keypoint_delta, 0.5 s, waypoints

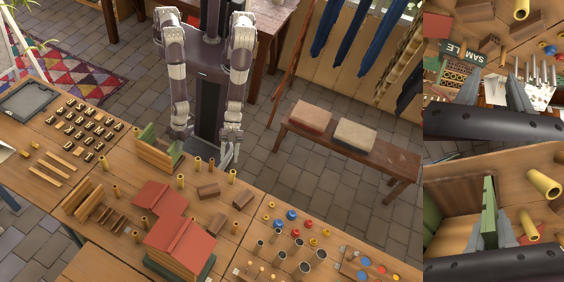R -84 1224 883, -8 98 -19, 88 -2 -47, 18. L 142 1126 764, -5 71 -70, 100 0 -6, 44. Base. Camera 1352, 5 80 60, 100 -6 0

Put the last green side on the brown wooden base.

R502502497509500500492500505 L500500500 B500500500
